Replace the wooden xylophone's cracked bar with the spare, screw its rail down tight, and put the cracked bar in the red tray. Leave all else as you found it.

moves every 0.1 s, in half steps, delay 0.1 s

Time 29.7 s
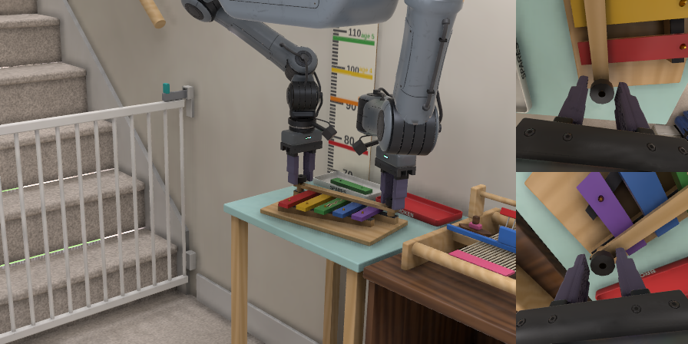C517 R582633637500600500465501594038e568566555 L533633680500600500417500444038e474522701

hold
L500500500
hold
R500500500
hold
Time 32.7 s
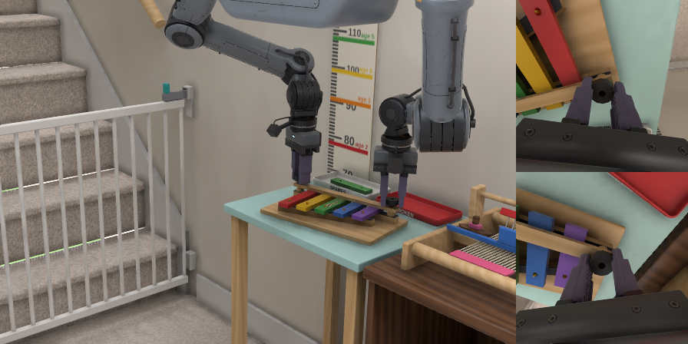C517 R582632637500600500599500490029e582565556 L533632681500600500453500588028e464537688

R502500501500400500500e530490516 L498500499500392500500
R501500498501408498500 L498500499500400500500
R501500498501442498500 L500500500500438500500
R501500498500480500500 L501500498500478500500
hold
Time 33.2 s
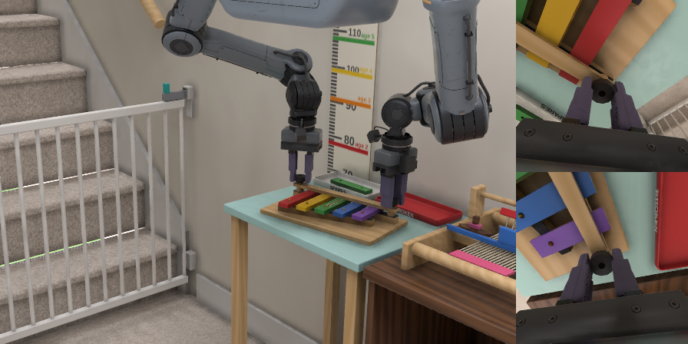C517 R582632637500600500580500560029e592562562 L533632681500600500404500528028e462541683

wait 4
L502500496
hold
hold
R501500498500500500510 L502500496500500500510
R501500498500500500509
hold
hold
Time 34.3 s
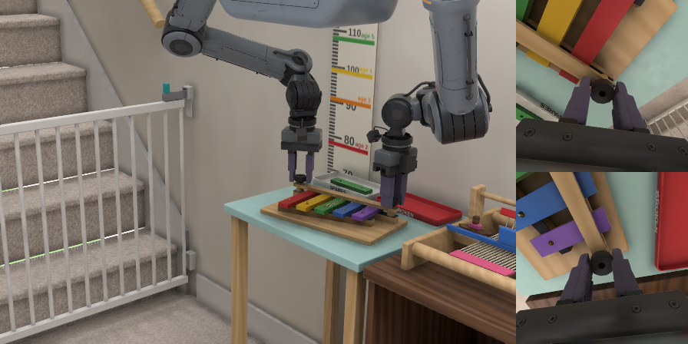C517 R582632637500600500580500560029e592562561 L533632680500600500404500528038e462541683

L500500500
hold
hold
hold
hold
hold
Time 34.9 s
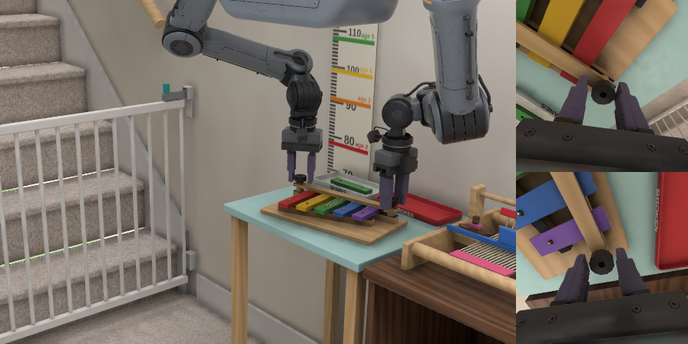C517 R583632637500600500580500560038e592562561 L533632680500600500404500528038e462541683

R499500502500524500500 L500500500500526500500
R499500502501564498500e465514484 L500500500499572502500
R497500501501592498500 L500500500499604502500
R498500499500602500500 L498500499498612499500
R500500500500602500500 L500500500498614499500
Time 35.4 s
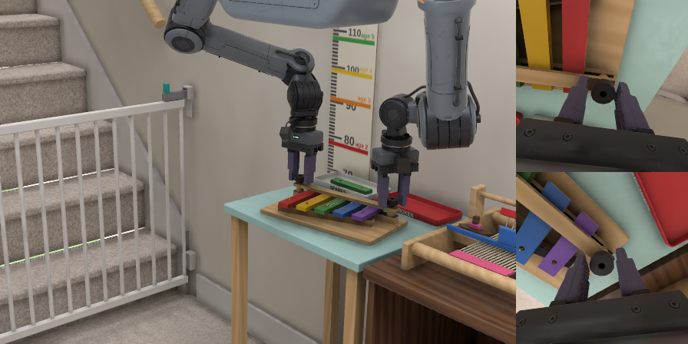C517 R582632637500600500599500512038e586564558 L533632680500600500435500576038e463539686

R500500500501602498500 L502500501500614500500
R502498501501602498500 L500500500500614500500
R501500498501602498500 L498500499500614500500
R498500499501602498500 L500498500500612500500e510480521
R500500500501600498500 L501498498498614499500
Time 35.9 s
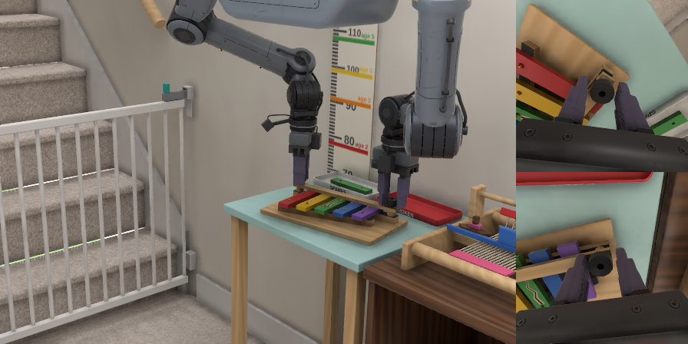C517 R582632637501600500564499423038e578567552 L533632680499600500537500593038e465535690

R500500500502600501500 L500500500498614499500
R499500502502602501500 L499500502500614500500
R500500500500602500500 L500500500500612500500
R502500501501600498500 L500500500500612500500
R500500500501600498500 L500500500501614498500
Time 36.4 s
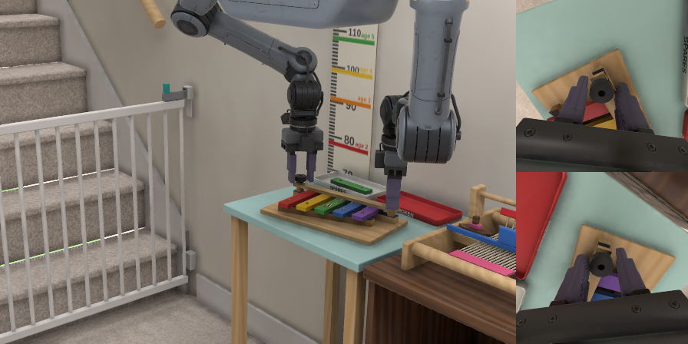C517 R582632638500600500472500404038e574568549 L533632680499600500599501511038e468530694

R498500499500602500500 L500500500498614499500
R500500500500602500500 L500500500498614499500
R502500501500600500500 L500500500500614500500
R500500500500600500500 L500500500500614500500
R500500500500602500500 L501500498500614500500
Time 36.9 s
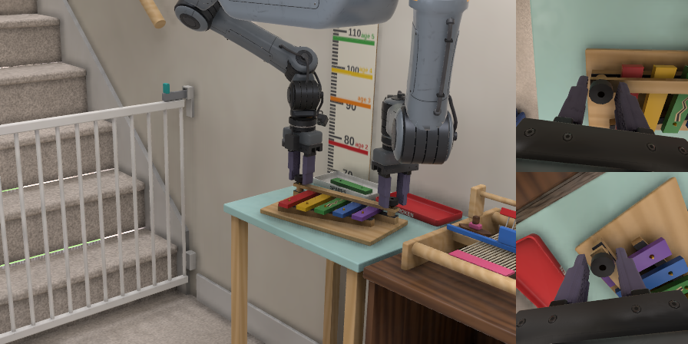C517 R582632637500600500402500479038e572568548 L533632680499600500545500411038e471526698

R499500502501602498500e492496516 L500500500500612500500
R499500502498600499500 L500500500498612499500
R499500502500600500500 L499500502498614499500
R500500500501602498500 L500500500500614500500
R499500497500578500500 L501500498500588500500
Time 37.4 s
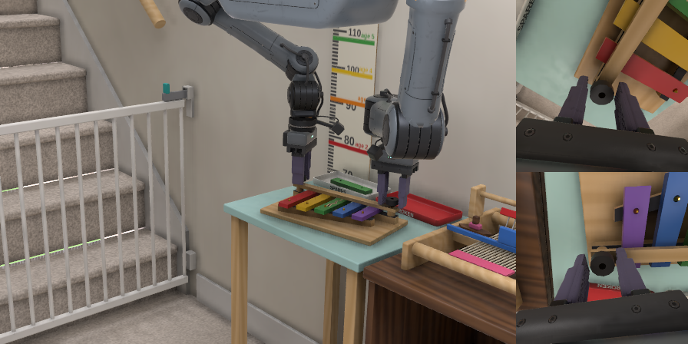C517 R582632638500600500428500570038e569567553 L533632680499600500442500418038e473523700

R500500500500536500500 L500500500498542499500
hold
hold
hold
R501500498500500500462 L501500498500500500462
hold
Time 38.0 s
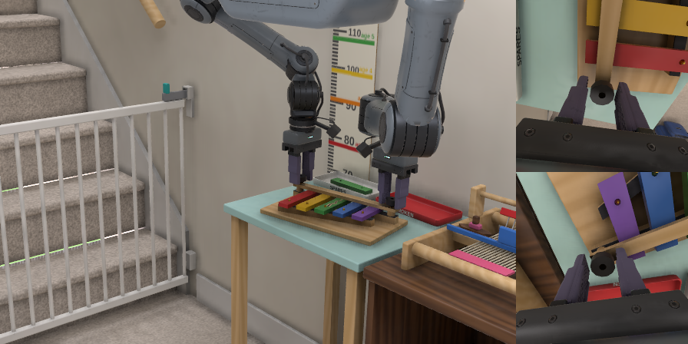C517 R582632638501600500441500580038e568566554 L533632680500600499428499430038e473523701

hold
hold
hold
hold
R500500500498474499500 L497500501500474500500e501496503
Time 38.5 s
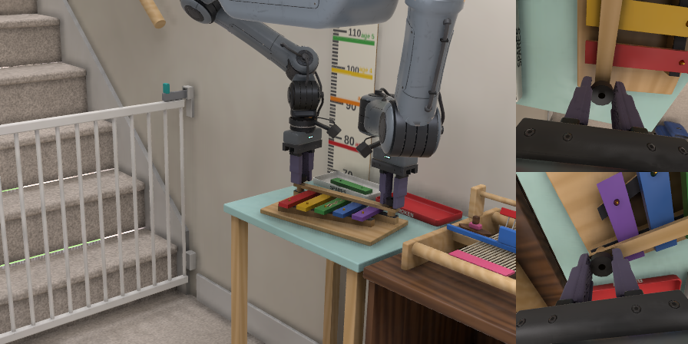C517 R582632638500600500441500580029e568566554 L534632680500600499428499430029e473523701

R500500500498430499500 L497500501502430501500
R500500500500402500500 L497500501502402501500
R500500500500392500500 L498500499500392500500
R500500500498390499500 L498500499500392500500
R500500500498390499500 L498500499501392503500
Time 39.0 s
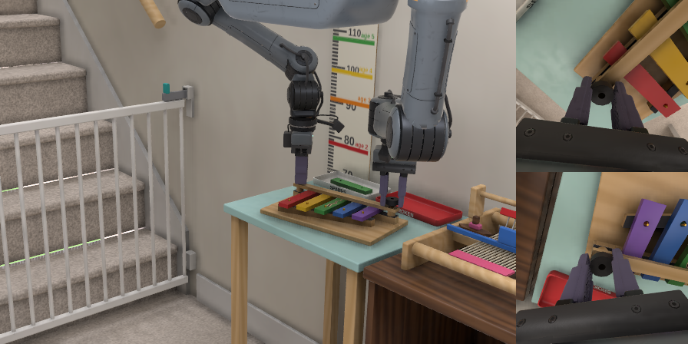C517 R582632638500600500400500507029e571568549 L533632680500600500507500400029e471524699

R500500500498390499500 L498500499501392503500
R500500500500390500500 L501500498500392500500
R500500500500392500500 L501500498500392500500
R500500500498392499500 L501500498502392501500
R500500500498392499500 L502500496502390501500
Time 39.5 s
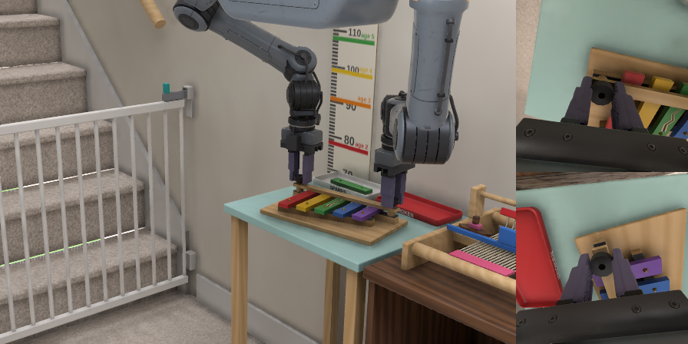C517 R582632638500600500444500417029e574568548 L533632681500600500589500455029e469528696

R500500500500392500500 L502500496500390500500
R499500497500392500500 L502500496499392502500
R499500497498394499500 L504500497499392502500
R500500500498392499500 L504500497500392500500
R500500500500392500500 L504500497500392500500
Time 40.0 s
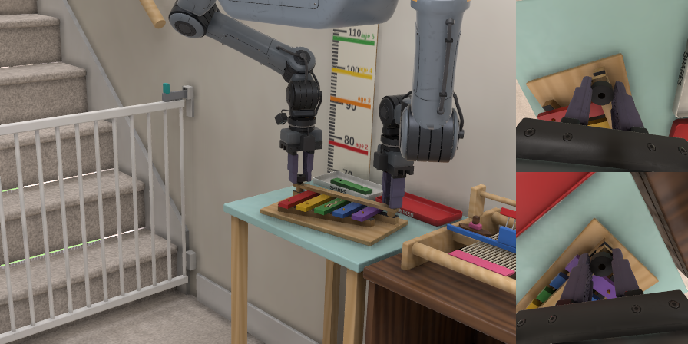C517 R582632638500600500533500406029e576567550 L533632680500600500589500545029e467531694

R500500500498392499500e512494515 L505500498500390500500e498512490
R500500500498394499500 L505500498500392500500
R500500500500394500500 L505500498500392500500
R500500500500392500500 L507500499500390500500
R502500501498392499500 L507500499500392500500
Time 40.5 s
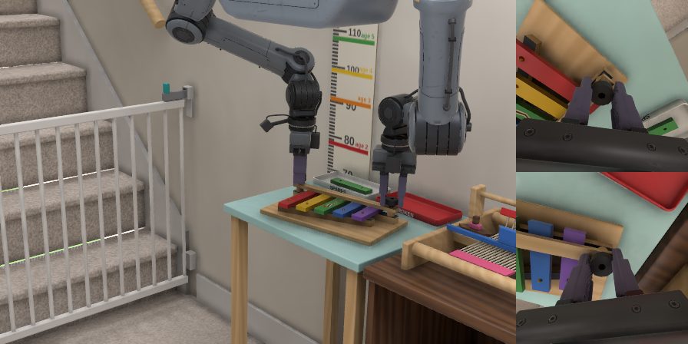C517 R582632637500600500598500481029e580566554 L533632680499600500506500600029e465534690

R502500501498392499500 L506500501500392500500
R502500501500392500500e547482527 L506500501500390500500
R502500501500392500500 L506500501501390498500
R502500501500418500500 L504500502501416498500
R502500501500462500500 L504500502500462500500
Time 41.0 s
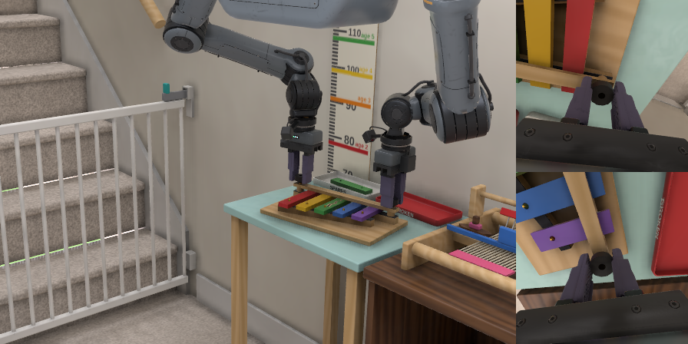C517 R582632637500600500567500574029e592561562 L533632680500600499418500557029e463539685

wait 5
R504500502
hold
hold
R504500502500500500510 L502500501502500501510
R504500502500500500509 L502500501502498501509
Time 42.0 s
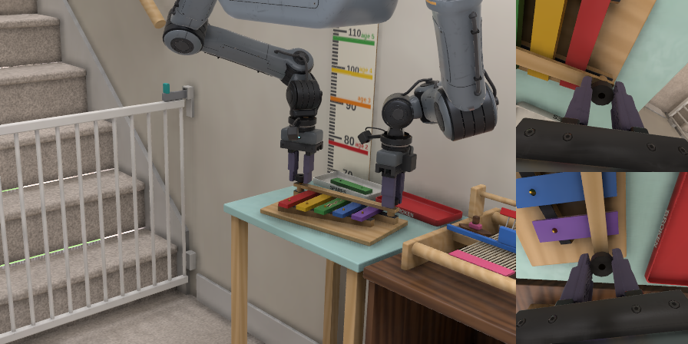C517 R582632637500600500560500580029e595560563 L533632680499600499413500550029e463540685

hold
L502500501500500500500
L500500500
hold
R500500500500526500500e481508493 L500500500501524498500
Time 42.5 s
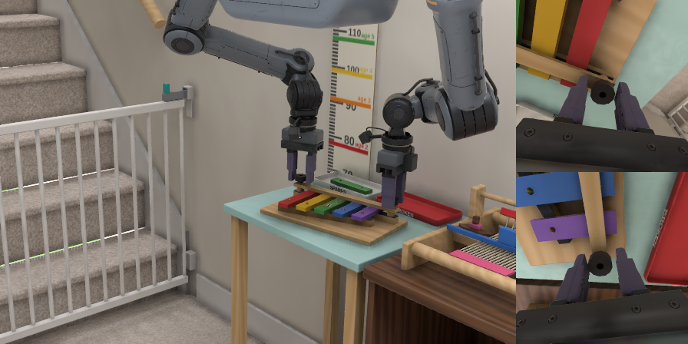C517 R582632638500600500561500580038e595560563 L533632680499600499413500549038e463540685

R500498500501574498500 L502500501503566499500
R496500500500604500500 L499500502502594501500
R500500500500612500500e447520472 L500500500500600500500
R502500501501614498500 L500500500500602500500
R499500497501614498500 L498500499500602500500
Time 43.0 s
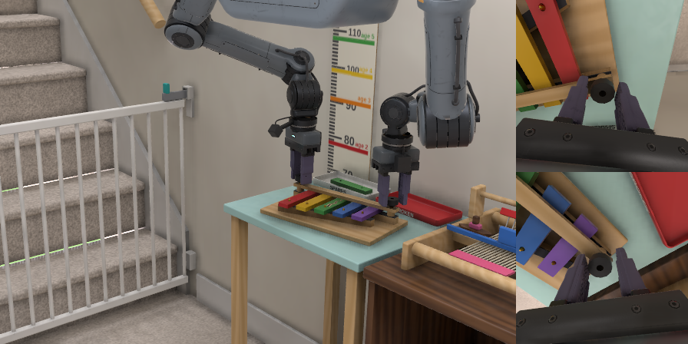C517 R583632638500600500599500511038e585564559 L533632680500600501467500594038e464537687

R500500500501612498500 L500500500500602500500
R500500500501612498500 L502500501500602500500
R500500500501612498500 L502500501500602500500
R500500500500612500500 L499498502502602501500
R500500500503612499500 L499498502502602501500e511482517
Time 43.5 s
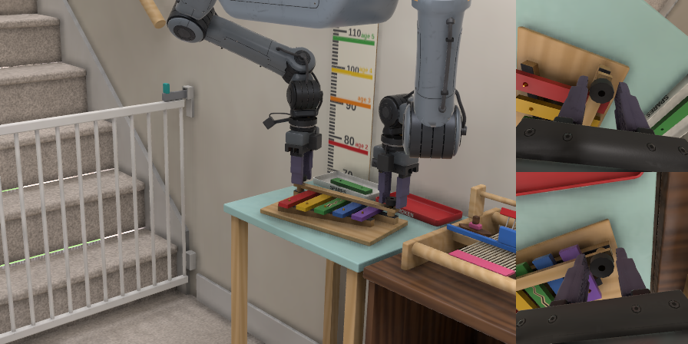C517 R582632637500600499556499417038e578567552 L534632680500600500560499580038e465533691

R499500502503612499500 L500500500499602502500
R500500500500612500500 L500500500499602502500
R502498501500614500500 L498500499500602500500
R500500500501612498500 L500500500500602500500
R499502497501612498500 L502500501500602500500
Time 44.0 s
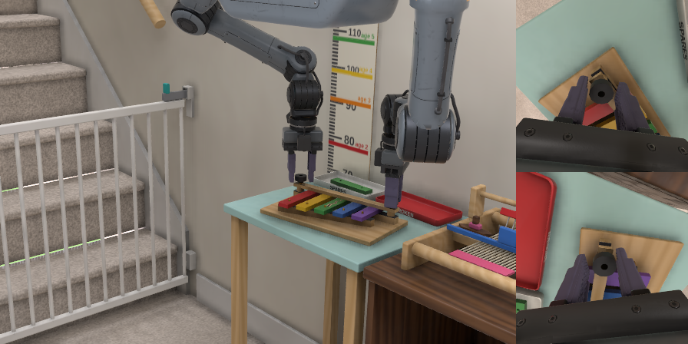C517 R583632638500600500452500412038e574567548 L533632680500600501600500495038e468529695

R501500498500612500500 L502500501500602500500
R500500500500614500500 L499500502500602500500
R499500502500614500500 L500500500500602500500
R502500501500612500500 L500500500500602500500
R502500501500612500500 L500500500500602500500
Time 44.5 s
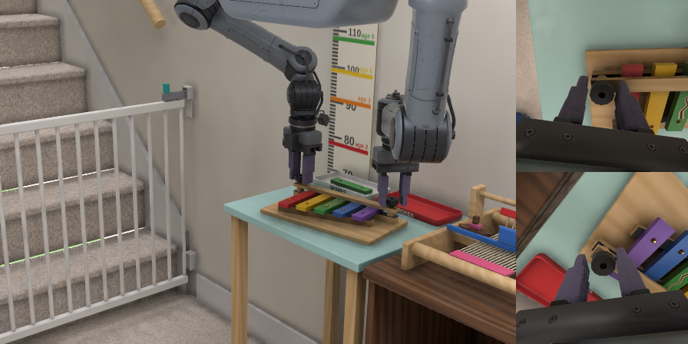C517 R582632637500600500400500502038e572568548 L534632681500600501551500414038e470526698

R500500500501612498500e490496524 L500500500500602500500
R500500500499612497500 L500500500500602500500
R500500500500612500500 L500498500502602501500
R500500500500586500500 L502500501500580500500
R498500499500542500500 L500500500500538500500
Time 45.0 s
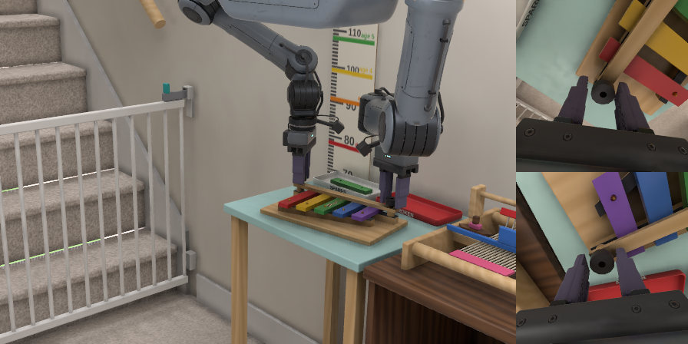C517 R583632637500600500458500591038e568566555 L534632681500600501454501411038e472523700

L500500500
hold
hold
R500500500498498499462 L499500502499500502462
R500500500
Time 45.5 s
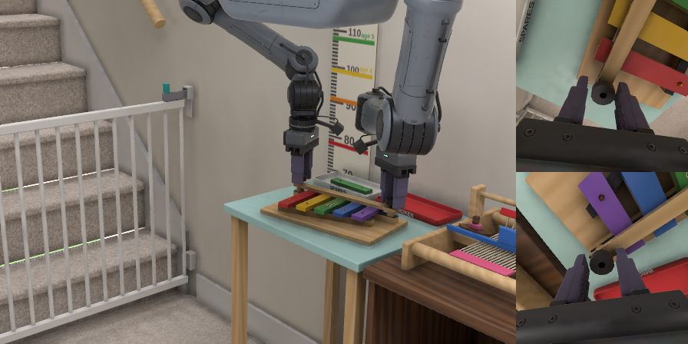C517 R582632637501600500462500593038e567566556 L534632681500600501451501413038e473523700

R502500501500500500500
hold
hold
hold
hold
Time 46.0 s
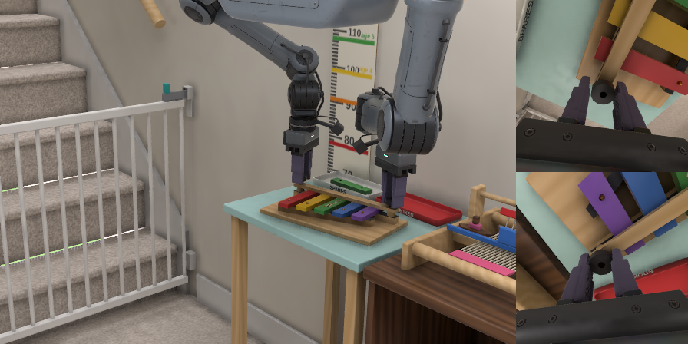C517 R583632638501600500462501592028e568566556 L533632680500600500451500413029e473523700

hold
R500500500500476500500 L502500501501476498500
R500500500500432500500 L502500501501434498500
R500500500500402500500 L502500501501404498500e496504495
R501500498499394502500 L502500501501396498500
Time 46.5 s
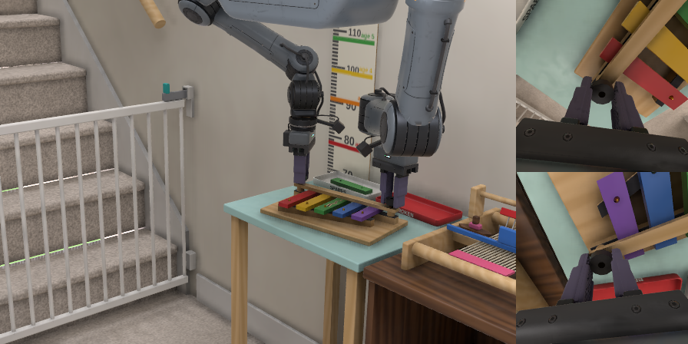C517 R582632638501600500426501567028e570567553 L533632681500600500492500400029e472524700

R501500498499392502500 L502500501501396498500
R501500498500392500500 L502500501501396498500
R504500497500392500500 L500500500501396498500
R504500497500392500500 L500500500500396500500
R504500497500392500500 L500500500500394500500
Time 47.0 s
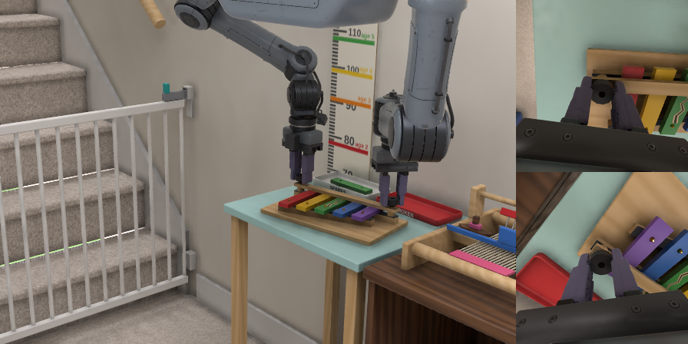C517 R582632638500600500402500482028e572567549 L534632681500600500573500432029e470526698

R505500498498392499500 L500500500500394500500
R505500498499392497500 L500500500500396500500
R505500498501394498500 L500500500500396500500
R505500498500392500500 L500500500500396500500
R505500498500392500500 L500500500501396498500
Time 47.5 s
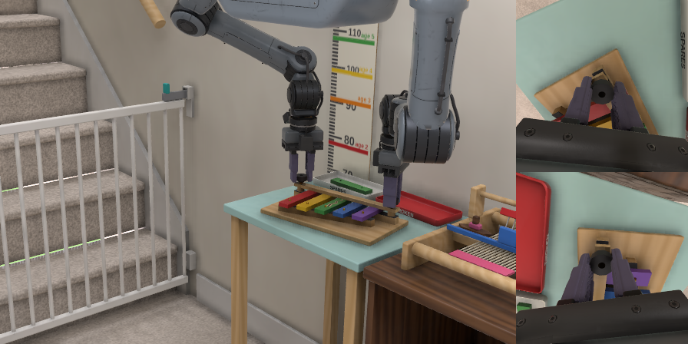C517 R582632638500600500465500406027e574568548 L534632681500600500597500525029e468530695

R504500500500392500500 L502500501501396498500
R504500500500392500500 L502500501500394500500
R506500501500394500500 L502500501501396498500
R506500501500392500500 L502500501501396498500e493508492
R504500502500392500500 L502500501500396500500
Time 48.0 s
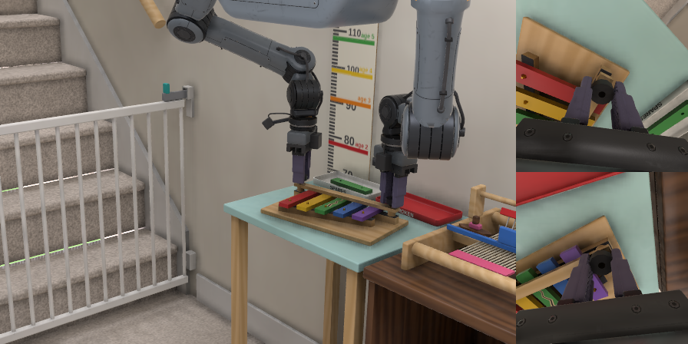C517 R582632637500600500570500428027e578567552 L533632680500600500522500598029e465534691

R504500502499392497500e519494519 L502500501501396498500
R504500502501392498500 L502500501501396498500
R502500501500394500500 L502500501500394500500
R502500501498394499500 L502500501500396500500
R501500503497394501500 L500500500501396498500
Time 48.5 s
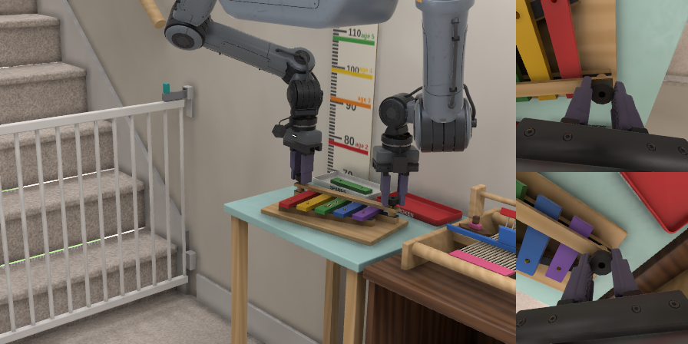C517 R582632637501600500599499513027e583565556 L534632681500600500436499577029e464537687

R499494502499418502500e527486523 L502494501501420498500
R499484502499462502500 L499484502500462500500
R500484500500490500500e480502503 L500484500
L499492502
hold
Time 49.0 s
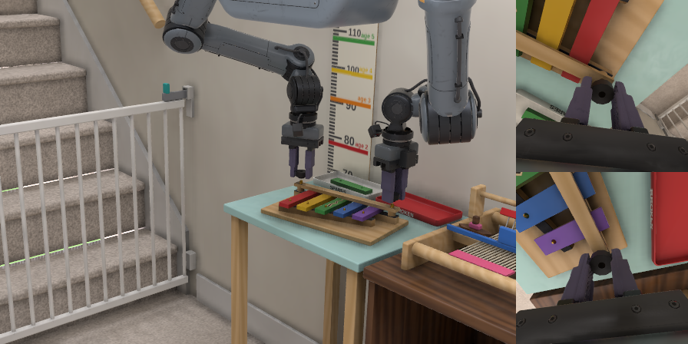C517 R583629638500600500582500558027e587563562 L534629681500600501408500540029e462539685

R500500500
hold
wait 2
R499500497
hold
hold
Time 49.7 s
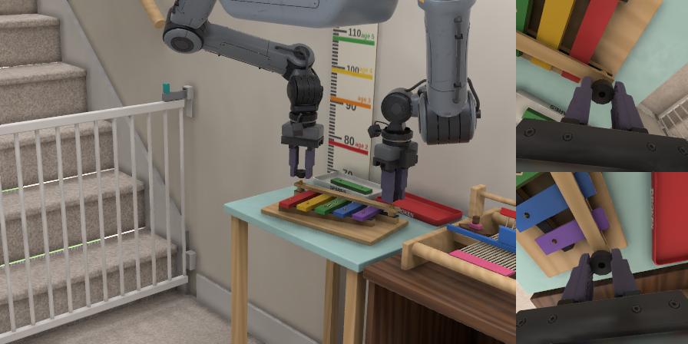C517 R582629637501600500582500557027e586563561 L534629681500600501409500540029e463539685

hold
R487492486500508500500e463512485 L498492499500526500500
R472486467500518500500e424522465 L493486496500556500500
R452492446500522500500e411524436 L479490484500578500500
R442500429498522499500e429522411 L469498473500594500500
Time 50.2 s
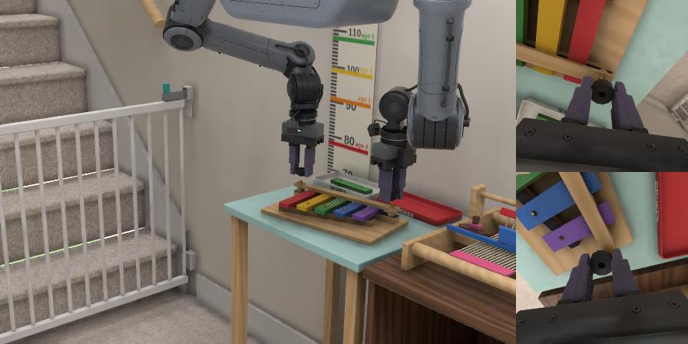C517 R580628634500600500586500552028e578565558 L533627681500600501419500559030e462537686

R440510424498524499500e467516407 L466500466500602500500
R446524434500524500500e512510421 L466502469500602500500
R467548463502522501500e563504456 L473514477500602500500
R490566488500518500500e589498490 L480530483499600502500
R504558497500512500500e571494505 L491548491500594500500
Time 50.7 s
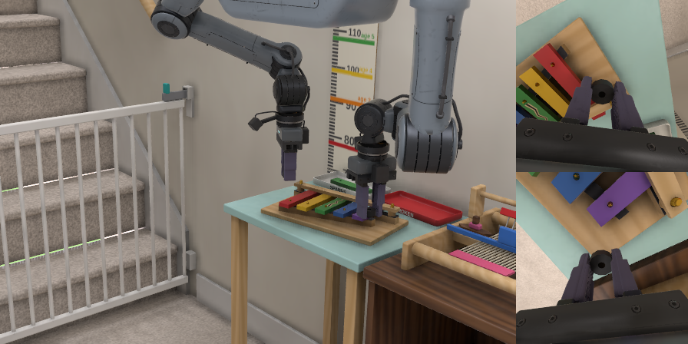C517 R565633617501600500595499532027e575569537 L524629673501600500500500600029e456531689

R503540499e545494505 L497560496498582499500
R500520500e521496504 L498554499500556500500
L500538500500528500500
L499520502500510500500
L499506502
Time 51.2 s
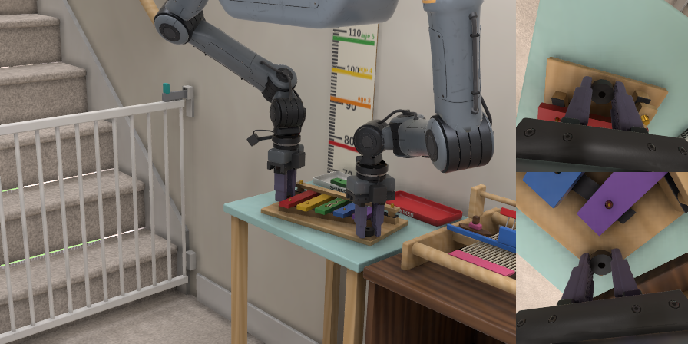C517 R565642617501600500596500527027e586568538 L523642672500600499559500580029e459534687

hold
hold
R502500501500502500511 L500502500500500500510
L500502500500500500509
hold
hold
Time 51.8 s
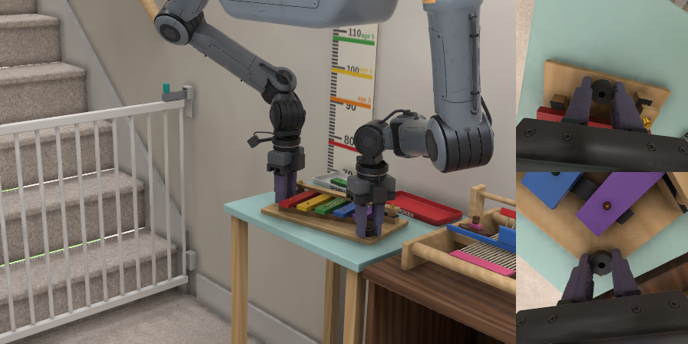C517 R566642617500600500597500526027e586568538 L523642672500600500560500580029e459534687

hold
hold
hold
hold
R498488499 L500484500
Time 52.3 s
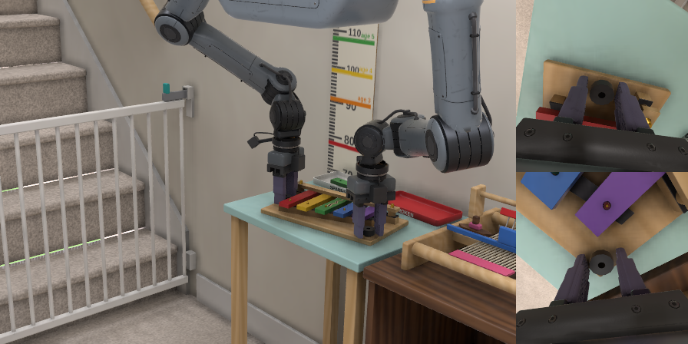C517 R566642617501600500597500526038e586568538 L523643672500600500560500580038e459534687

R498464499 L500458500
R496444507501496503500 L497440501504510497500
R496436516504494505500 L496434500510526494500
R495450527511490510500 L492446498518542491500
R494478542518482518500 L494470495524554488500e468454510
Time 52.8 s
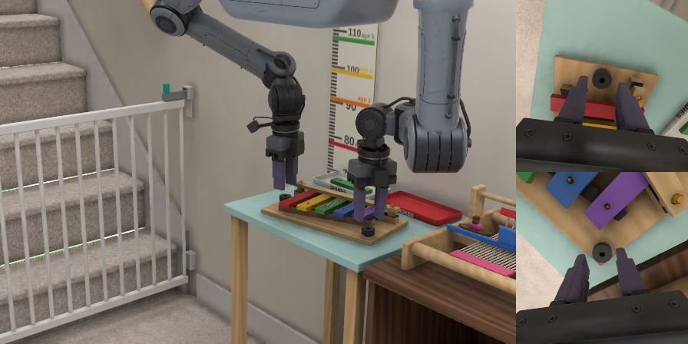C517 R565632619498600502596501528038e573569538 L523631672503600503567496574038e455528690

R495496554523478521500e544498516 L495486493528562485500e465454507
R497500555524478519500e554498510 L496488495529558488500
R492498550524480519500e547496509 L491488495529552492500
R491498547522482518500e546492508 L493488496530550495500
R494498546523482516500e549490510 L493490496530548498500
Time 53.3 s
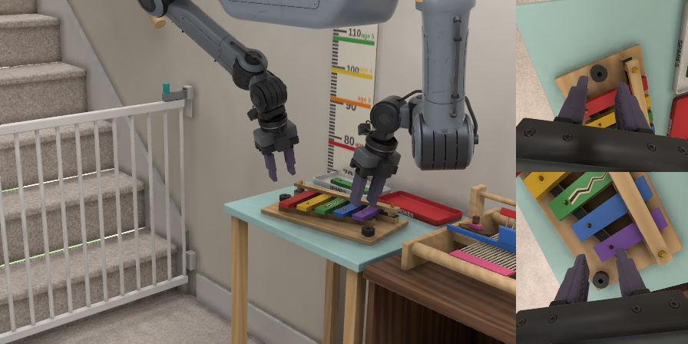C517 R563628633477595521587510548038e583568542 L521625670521595523594474521038e446517691

R494498546524482515500e555488511 L493488496532546499500
R493498544524484515500e554488512 L493490496534546500500
R493498544526484516500e549486514 L492490498536546501500
R493496548527482516500e545486517 L492488498541548503500
R494496551530482516500e541484521 L490486497546550506500
